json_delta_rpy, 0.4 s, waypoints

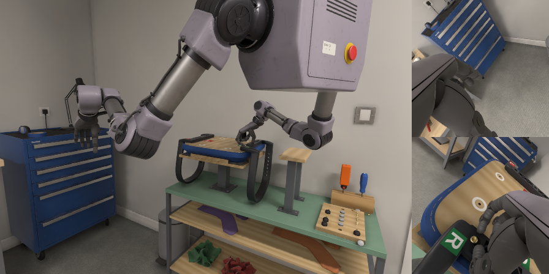R 512 -309 1012, -4 1 -100, 85 53 -3, 9, tips 15 30 109, 22 63 110, 5 43 72, -11 40 64, -27 38 58. L 592 425 1066, 0 0 -100, -100 0 0, 96, tips 15 12 123, 26 -105 124, 5 -106 125, -16 -106 122, -40 -102 103. Base. Camera -365 529 1263, 82 -54 -17, -55 -84 2

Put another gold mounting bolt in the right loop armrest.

{"right": {"position": {"x": -2.9, "y": 0.6, "z": 4.5}, "thumb": {"thumb_x": 0.1, "thumb_y": 0.3, "thumb_z": 0.0}, "index": {"index_x": -0.5, "index_y": 0.4, "index_z": 0.0}, "middle": {"middle_x": 0.0, "middle_y": 0.0, "middle_z": 1.7}, "ring": {"ring_x": -0.1, "ring_y": -0.1, "ring_z": 1.4}, "little": {"little_x": -0.1, "little_y": -0.5, "little_z": 1.7}}, "left": {"position": {"x": 0.0, "y": 0.1, "z": -0.3}}, "base": {"forward": -0.1, "left": 0.0, "turn_left": 0.0}}
